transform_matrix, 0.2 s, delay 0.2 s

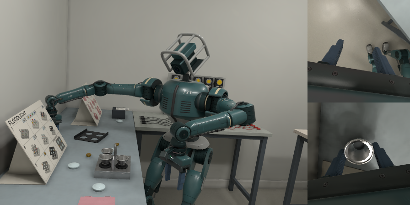R 462 -636 37, 1 1 -100, -95 32 -1, 59. L 545 229 87, 0 -1 -100, -39 -92 1, 66. Base. Camera 1360 589 574, -84 -50 -20, -52 85 9
right matrix: -0.315 -0.949 0.013 0.462 -0.949 0.315 0.008 -0.636 -0.012 -0.010 -1.000 0.037; gripper: 0.059
left matrix: 0.922 -0.386 -0.004 0.545 -0.386 -0.922 -0.012 0.229 0.001 0.013 -1.000 0.087; gripper: 0.066
base: 0.000 0.000 0.000

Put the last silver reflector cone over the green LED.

right matrix: -0.315 -0.949 0.012 0.463 -0.949 0.315 0.008 -0.636 -0.011 -0.009 -1.000 0.044; gripper: 0.048
